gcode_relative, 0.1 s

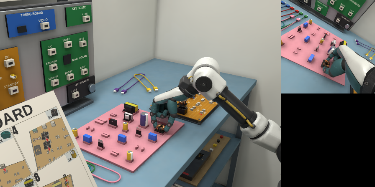R 504 -219 31, 7 19 -98, 93 -36 0, 12, tips 15 27 125, 15 66 126, 7 44 73, -10 40 65, -21 39 58. Base. Camera 420 589 489, 17 -90 -40, -98 -20 3

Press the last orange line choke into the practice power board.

G91 G1 X0.3 Y-1.3 Z4.8 A0.0 B0.0 C0.5 S0.0
M100 (thumb) 0.1 -0.9 0.8
M100 (index) -0.1 1.6 1.2
M100 (middle) 0.1 0.1 -1.2
M100 (ring) 0.0 0.0 -1.6
M100 (little) 0.9 -0.1 -1.5
